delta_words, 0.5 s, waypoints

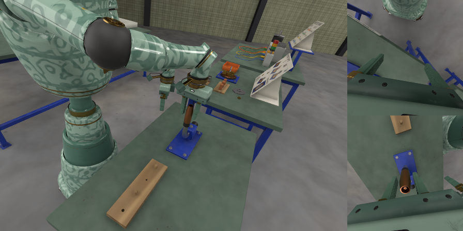R 111 364 534, 0 100 0, -86 0 51, 41. L 17 481 780, 0 100 0, 11 0 99, 110. Base. Camera 1376, 8 58 81, 99 -14 0

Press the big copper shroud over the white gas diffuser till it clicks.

R left 6 up 63 away 2 L right 0
